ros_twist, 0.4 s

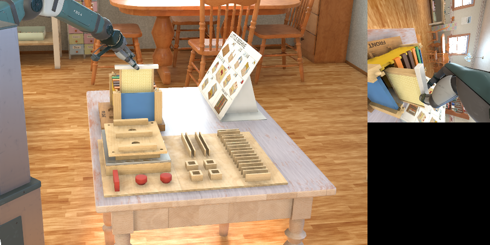R 144 -827 244, -43 -50 -75, 73 -68 3, 7, tips 16 31 124, 16 62 125, 7 45 63. Base. Camera -1164 647 804, 55 -75 -37, -80 -60 2

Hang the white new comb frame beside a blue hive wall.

twist: {linear: {x: 0.001, y: -0.004, z: -0.092}, angular: {x: 0.00, y: 0.02, z: 0.02}}
gripper: {position: 0.000}
thumb: {thumb_x: 0.000, thumb_y: 0.000, thumb_z: 0.000}
index: {index_x: 0.000, index_y: 0.000, index_z: 0.000}
middle: {middle_x: 0.000, middle_y: 0.000, middle_z: 0.000}
cmd_vel: {linear: {x: 0.000, y: 0.000}, angular: {z: 0.000}}
